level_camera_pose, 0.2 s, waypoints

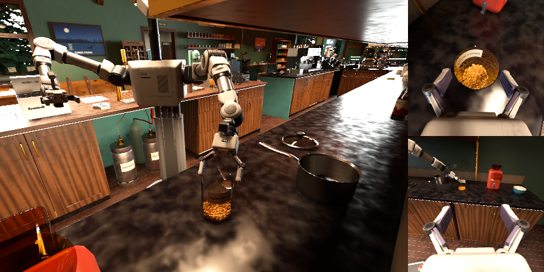R -589 167 799, 73 7 -68, -67 -9 -73, 96. L 35 325 460, -25 65 -72, -95 0 32, 96. Camera 434, -1 39 92, 100 2 0
R353542450573507432433491427096 L509581365475565428405500532096

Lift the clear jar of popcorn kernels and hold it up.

L507585360475564428405499532096
